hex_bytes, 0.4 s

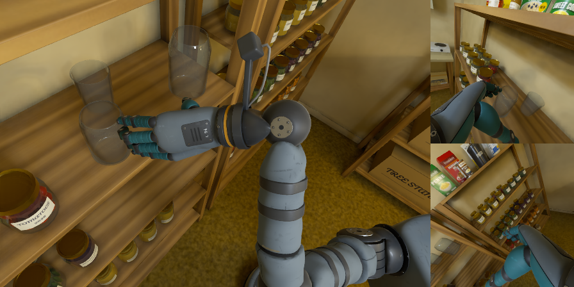R 626 306 414, -91 40 -3, 7 23 97, 96, tips 15 -12 123, 21 106 124, 4 106 125, -13 107 122, -28 104 102. L -51 348 300, -44 57 69, 84 -1 54, 96, tips 15 12 123, 21 -106 124, 4 -106 125, -13 -107 122, -28 -104 102. Camera 1708, 12 81 57, 99 -14 0

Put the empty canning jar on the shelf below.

8037FF8068008008000008008008008008008008008008008008008008008008007CB59E8E48807F879F000800800800800800800800800800800800800800800800
